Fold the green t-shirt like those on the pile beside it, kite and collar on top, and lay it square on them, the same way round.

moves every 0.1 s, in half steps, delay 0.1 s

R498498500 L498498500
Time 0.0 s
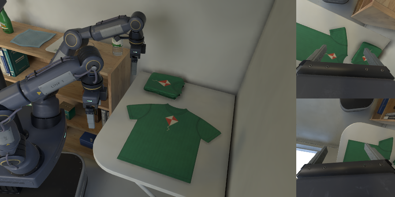C541 R464663410499600500503500600110e396634384 L497670502500600500503500600110e426643515

R498500500 L498500500
hold
Re498490498 Le495488503
Re494484497 Le493480507
Re494480497 Le493478507
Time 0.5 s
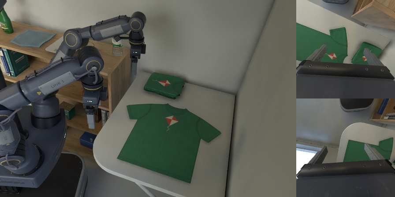C541 R464663410499600500503500600110e396633384 L497670502500600500503500600110e426642515

Re494480497 Le493476507
Re495474495 Le491470509
Re493470495 Le491466509
Re493468495 Le492464509
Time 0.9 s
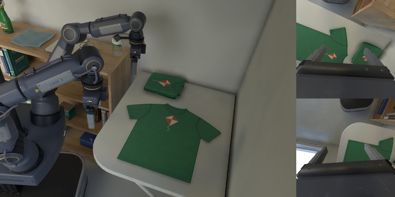C541 R464663410499600500503500600110e394628383 L497670502500600500503500600110e424636517

Re493466495 Le492462509
R498500502e492464497 Le492460509
Re494460497 Le492458509
R498500500e494460497 L498500500e495458507
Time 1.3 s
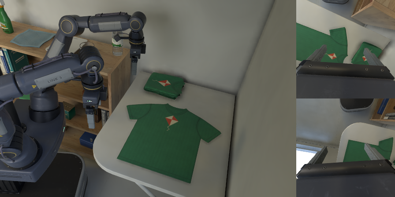C541 R464663410499600500503500600110e392620382 L497670502500600500503500600110e422627519

Re496460497 Le495458505
Re498460498 Le497460506
Re498460498 Le499460506
Re500460498 Le499460506
